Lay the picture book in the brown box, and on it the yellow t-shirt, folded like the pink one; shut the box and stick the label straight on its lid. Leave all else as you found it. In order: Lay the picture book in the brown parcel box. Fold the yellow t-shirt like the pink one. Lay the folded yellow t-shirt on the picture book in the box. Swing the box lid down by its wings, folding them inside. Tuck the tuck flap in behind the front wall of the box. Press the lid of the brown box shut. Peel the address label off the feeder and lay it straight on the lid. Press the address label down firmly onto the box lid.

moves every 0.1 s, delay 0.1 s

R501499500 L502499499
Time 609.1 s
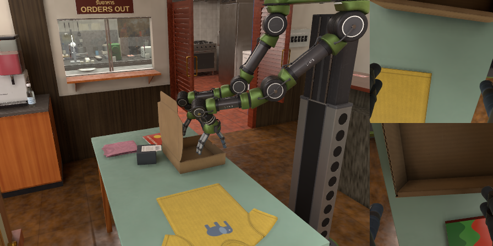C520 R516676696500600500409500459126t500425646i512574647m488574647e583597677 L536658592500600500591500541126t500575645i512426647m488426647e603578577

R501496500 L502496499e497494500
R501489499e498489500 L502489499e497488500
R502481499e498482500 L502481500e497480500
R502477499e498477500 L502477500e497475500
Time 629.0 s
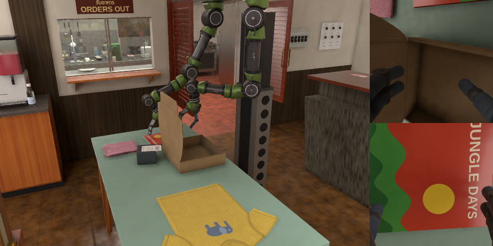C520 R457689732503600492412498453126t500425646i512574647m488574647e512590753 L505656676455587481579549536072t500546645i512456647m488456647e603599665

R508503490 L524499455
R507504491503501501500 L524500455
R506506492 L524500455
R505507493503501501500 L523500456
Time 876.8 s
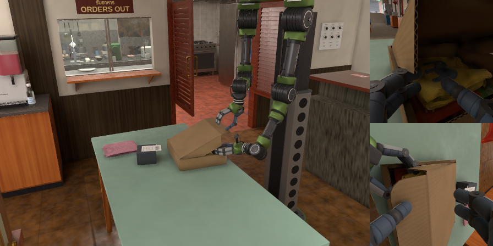C520 R556647642438576478429435475056t500465645i512538647m488538646e600600733 L548680636403514520520501598024t500521645i512480646m488479647e636601639

R501508501500500499500t500487501 Li500499501
R501507501t500486501
R500506501
Rt500486500
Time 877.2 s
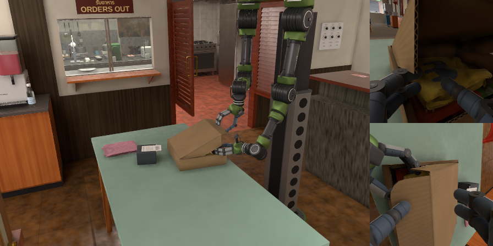C520 R556648642439576478428435475060t500461646i512538647m488538646e600600733 L548680636403514520520501598025t500521645i512480647m488479647e636601639

hold
hold
Rt500491500
Rt500493500 Lm500500499
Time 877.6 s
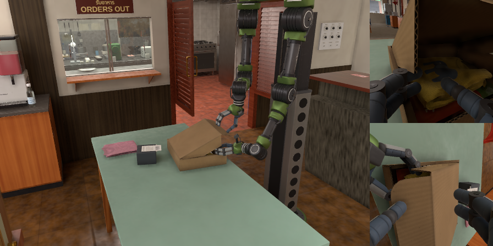C520 R556648642439576478428435475064t500457646i512538647m488538646e600600733 L548680636403514520520501598024t500521645i512480647m488480646e636601639

hold
R500503502t500494500
R500504502t500495500
R499506502 Li500500499m500500501
R499507501t500496501
R498508501501500500500
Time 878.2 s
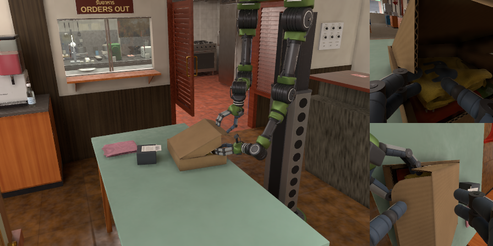C520 R556649642439576478428436475063t500458645i512538647m488538646e600600733 L548680636403514520520501598024t500521645i512480646m488480647e636601639

R498508501t500496501
R497508501t500496500 Li500499501
R497509501500500500500t500497500
R496509501
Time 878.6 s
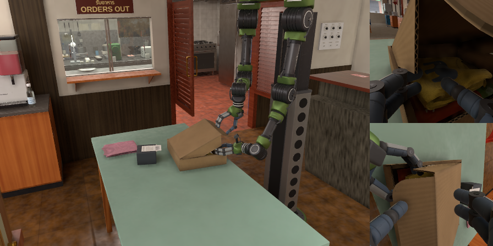C520 R556651642440577479427436474062t500459646i512538647m488538646e600600732 L548680636403514520520501598024t500521645i512480646m488480647e636601639

R496508501
R496508501500500500500
R496507500
R495507500500500500500t500497500
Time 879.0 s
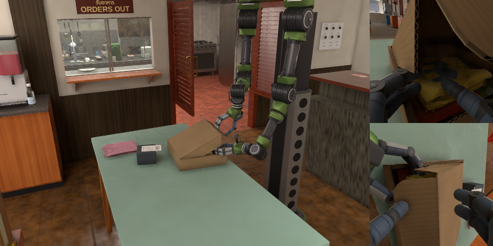C520 R555654642440577479427437474061t500460646i512538647m488538646e599600732 L548680636403514520520501598024t500521645i512480647m488480647e636601639

R495507500
R495507500500500500500
R495507500
R494507499
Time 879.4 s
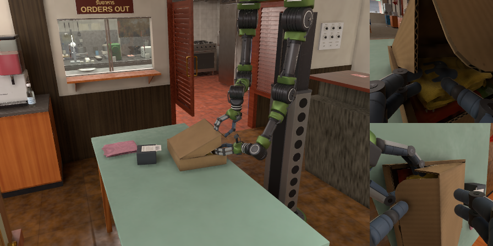C520 R554655642441578479426437474061t500460645i512538647m488538646e599599731 L548680636403514520520501598024t500521645i512480647m488480647e636601639

R494506499500500500500t500498501
R494506499
R494506499t500499501
R494506500
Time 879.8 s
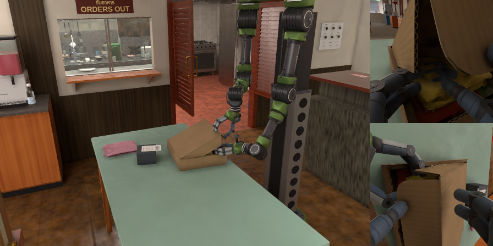C520 R552657641441578480426438474062t500459646i512538647m488538646e598599730 L548680636403514520520501598024t500521645i512480647m488480647e636601639

R494505500t500501500 Lm500500499
R495504500
R495503500500500500500
Rt500501500
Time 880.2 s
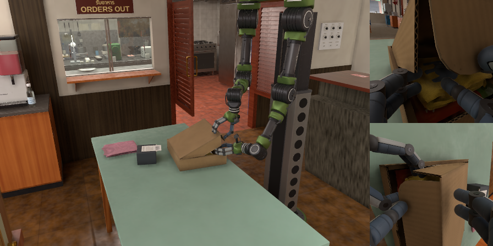C520 R551659641442579480426438474062t500459646i512538647m488538646e598599729 L548680636403514520520501598024t500521645i512480647m488480646e636601639

Rt500501500
hold
Rt500501500 Lm500500501
Rt500502500
Ri500499500m500499500
R498500502t500505500i500495500m500495500 Li500500499
R498499505
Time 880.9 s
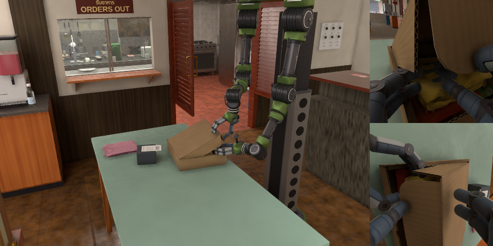C520 R551659641442579480425439474060t500460645i512538647m488538646e598599729 L548680636403514520520501598024t500521645i512480647m488480647e636601639

R498499509500501501500t500505500
R497498513
R496498516500501500500t500509499i500494499m500494500
R496498519500501500500t500514497i500490498m500490498 Li500500501
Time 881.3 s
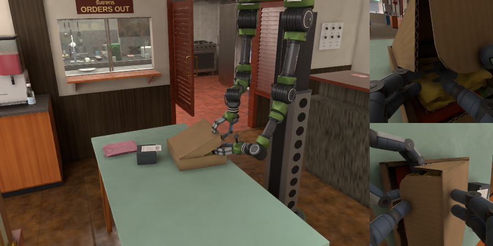C520 R550659644442579480425439474053t500463646i512533647m488533646e598600732 L548679636403514520520501598024t500521645i512480646m488480647e636601639

R495498520500501500500t500514497
R495499521500501500500t500498501i500504501m500504501
R495500521t500493502i500507501m500507501
R494500521501502499500t500491502i500508501m500508501
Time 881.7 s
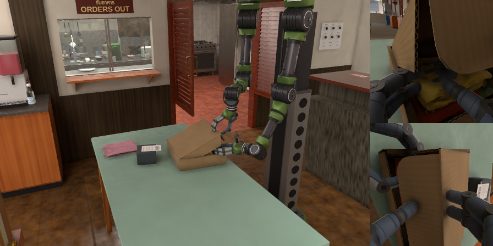C520 R549658651443580481424440475046t500468645i512531647m488531646e600601737 L548679636403514520520501598024t500521645i512480647m488480647e636601639

R494500520t500494501i500503500m500503500
R493499520t500497501i500500499
R494500520500501500500i500499500m500499500 Lm500500499
R494500520500501500500t500501500
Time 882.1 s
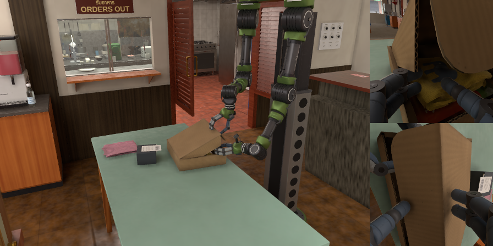C520 R547658657443581482423441476055t500461646i512534646m488534646e601601742 L548679636403514520520501598024t500521645i512480647m488480647e636601639

R494500520t500503500
R495500518500501500500t500504500 Lm500499500
R495500515t500504500
R496500512500501500500t500504500
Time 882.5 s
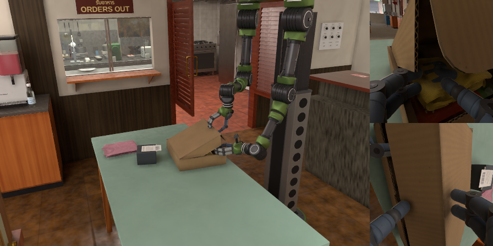C520 R546658663444581483422441477054t500463646i512534647m488533646e602602746 L548679636403514520520501598024t500521645i512480647m488480646e635601639

R497500509t500504499
Rt500504499
Rt500504499
hold
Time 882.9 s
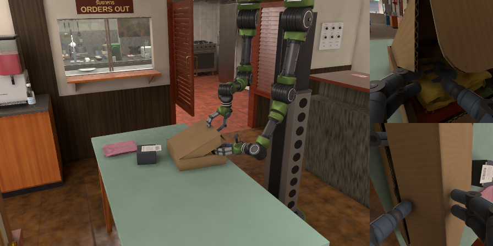C520 R545658666444581483422442478051t500466645i512534647m488533646e603602747 L548679636403514520520501598024t500521645i512480647m488480646e635601639

hold
L504499501
L506497501
L511496501i500499499
R500500500500500501500 L514496500
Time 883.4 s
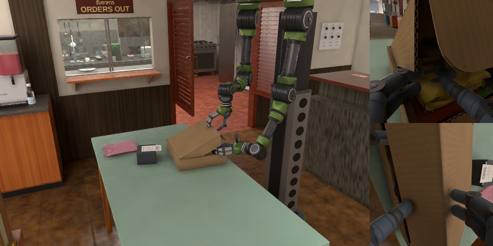C520 R545658666444581483422442477050t500466645i512534647m488533646e603602747 L549679636403514520520500598025t500521645i512480647m488479646e638601641

L518497500m500500501
Rt500501501 L519497500i500500501
R500500500 L520498499m500501500
L521498499
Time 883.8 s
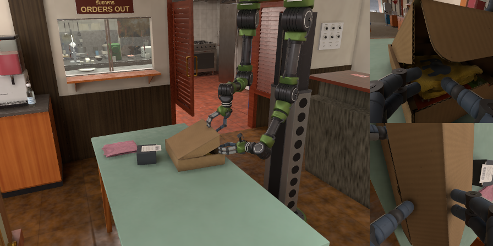C520 R545658666444581483422441477049t500467646i512534647m488533646e603602747 L555678636403514520520500598025t500521645i512479647m488479647e643602645

L521499497i500501500
L520498495
Rt500500499 L517498492
L514496488
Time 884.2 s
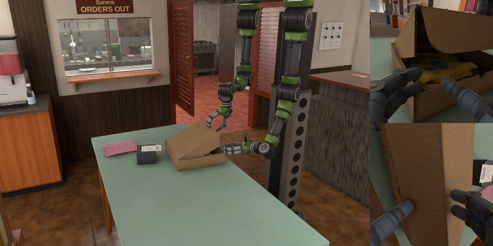C520 R545658666444581483422441477050t500467646i512534647m488533646e603602747 L562678634403514520520500598024t500521645i512480647m488480647e646602647

L511495485
L510494484
Rt500500501 L508493483
L508492483
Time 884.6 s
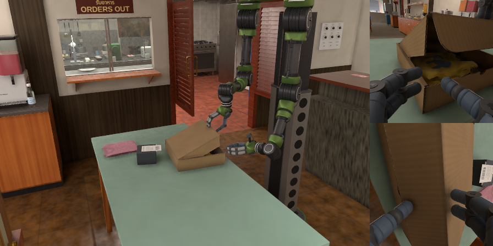C520 R545658666444581483422441477050t500466645i512534647m488533646e603602747 L565676629403514520520500598024t500521645i512480647m488480647e646602647

L507492484
L506492486
L504493488
L503494490
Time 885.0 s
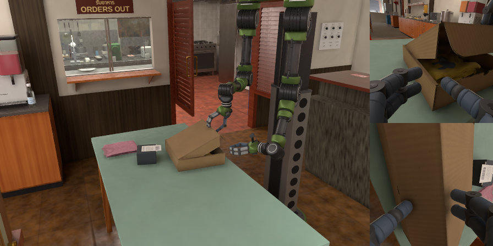C520 R545658666444581483422441477051t500466646i512534647m488533646e603602747 L568674624403514520520500598024t500521645i512480647m488480647e645602646

hold
hold
hold
hold
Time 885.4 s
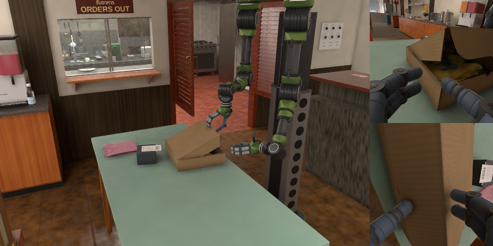C520 R545658666444581483422441477051t500466646i512534647m488533646e603602747 L568672622403514520520500598024t500521645i512480647m488480647e645602646

Rt500501499 L499498501497502501500
R501499501 L498497501494504502500
R502498501 L496496500491507503500
R502498501 L494495500489509504500
R502498501 L493493500486511505500
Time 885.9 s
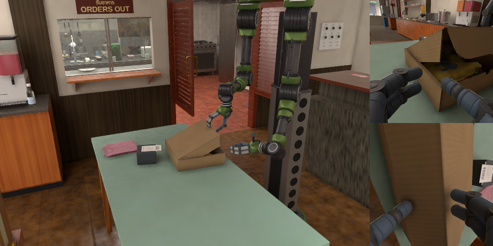C520 R545657666444581483422441477051t500465645i512534647m488533646e603602747 L567671622404514525527509596024t500521645i512480647m488480647e645602645

R502498501 L492492501484513505500
R502498501 L492492500483513505500
R503498502 L492492500483514505500
R503498502t500501501 L493492500483514505500
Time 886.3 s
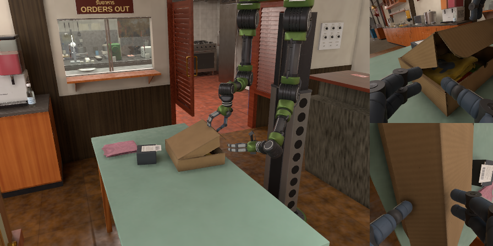C520 R546657666444581483422441477051t500466645i512534647m488533646e603602748 L564669622408514535538527589024t500521645i512480647m488480647e643602643

R503498502 L493492500483514505500
R502498502 L493491499483514506500
R502498502 L493491499484514506500
R503498502 L493491499484514506500
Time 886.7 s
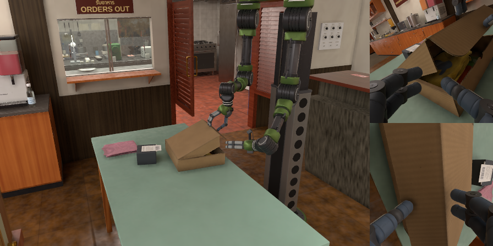C520 R546656666444581483422441477050t500467646i512534647m488533646e604602748 L562667622414517547549546574024t500521645i512480647m488480647e642601641

R503498501 L493492499484514506500
R503498501 L493492500484515506500
R503498501t500499500 L493492500485515505500
R503498501 L493491500485515505500
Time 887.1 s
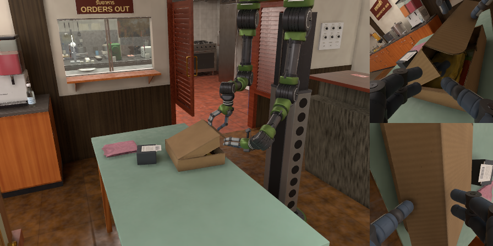C520 R547655666444581483422441477049t500467646i512534647m488533646e604602749 L559664621421521558557562554024t500521645i512480647m488480647e639601640

R502498502 L493491499484515506500
R502498502t500498500 L493491498484515506500
L494491498484515506500
R502498501 L494490498485515505500
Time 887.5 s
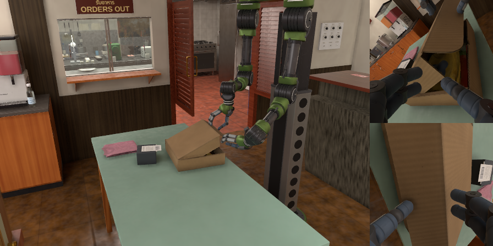C520 R548655667444581483422441477050t500466646i512534647m488533646e604602749 L557662621431528567560574531024t500521645i512480647m488480647e637601638

L493490497485515505500
L493490497485515505500
R501499501t500499499 L493490496485515505500
L494489496485516505500
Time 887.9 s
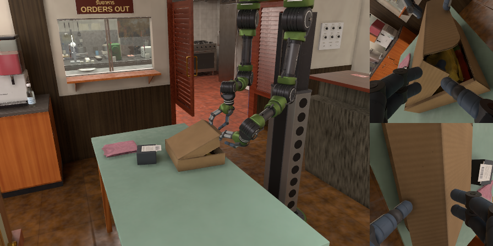C520 R548655667444581483422441477051t500466646i512534647m488533646e604602749 L555659620442537573559581506024t500521645i512480647m488480647e635600637

L494489496485516505500
L493488496485516505500
L493488495485515505500
Rt500500501 L493487495485515504500
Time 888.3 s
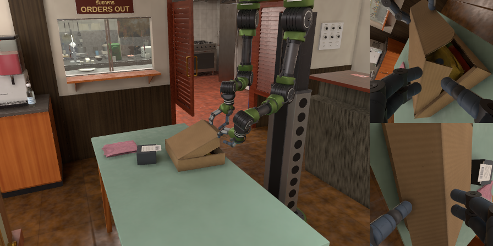C520 R548654667444581483422441477051t500465645i512534647m488533646e604602749 L553655618454547575553583480024t500521645i512480647m488480647e633600636

L493486495484516504500
L492484495484516503500
L492484494484516503500
L492483493485515503500
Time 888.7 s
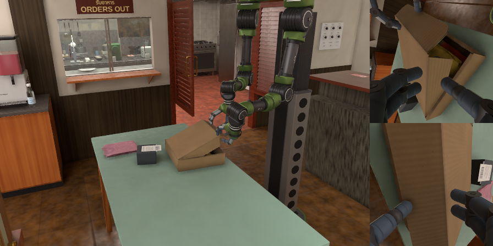C520 R548654667444581483422441477051t500465646i512534647m488533646e604602749 L550651616466559573543579456024t500521645i512480647m488480647e630599636

L492483493485515503500
L493483493486515503500
L493483494487514503500
Rt500501500 L494485495489511503500
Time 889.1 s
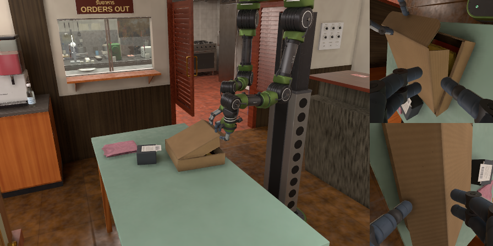C520 R548654667444581483422441477051t500465646i512534647m488533646e604602749 L547645612477572566529569434024t500521645i512480647m488480647e627599635

L496489496491508502500
L498493498495505501500
hold
hold
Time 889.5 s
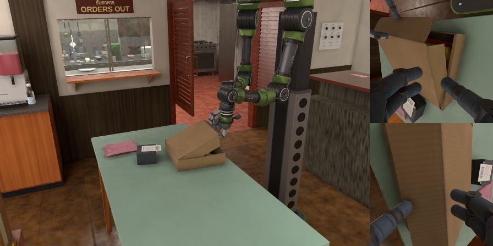C520 R548654667444581483422441477051t500466646i512534647m488533646e604602749 L546642611481577561523564427024t500521645i512480647m488480647e626598635

hold
R500499501500500501500
R500498501499500503500
R500496500499500505500
R499495500498499507500
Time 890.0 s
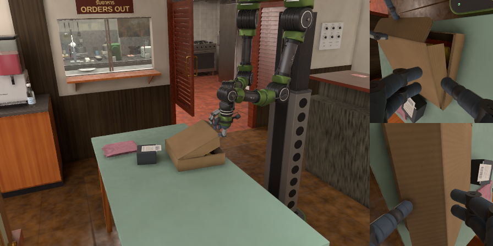C520 R548654667442580483423440478051t500466646i512534647m488533646e605602750 L546642611481576562523564427024t500521645i512480647m488480647e626598635

R499495500498499507500
R499496501498499507500
R499496501498499506500
R499497500498500505500
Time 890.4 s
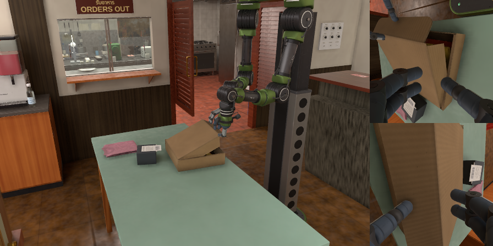C520 R547653666436575481429433478050t500466646i512534647m488533646e606602752 L546642611481576562523565427024t500521645i512480647m488480647e626598635

R500498500499500503500
hold
hold
hold
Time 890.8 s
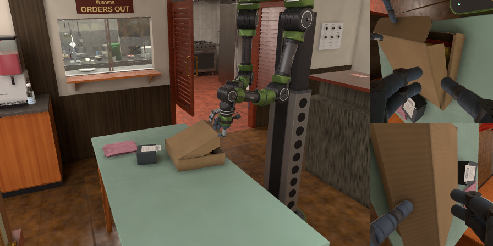C520 R547652666434572480431431479050t500466646i512534647m488533646e606602753 L546642611481576562523565427024t500521645i512480647m488480647e626598635

R501500501
R502500502 B501500500
R504500502 B503500500
R505500503t500499500 B504500500
R506500503 B506500500
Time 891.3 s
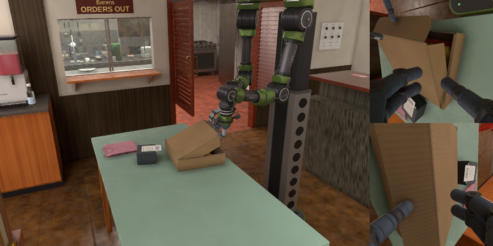C520 R547652666434572480431431479050t500466645i512534647m488533646e605602753 L545642611481576562523565427024t500521645i512480647m488480647e625598635

R507500504 B507500500
R509500504 B508500500
R510500505 B509500500
R512499505 B511500500
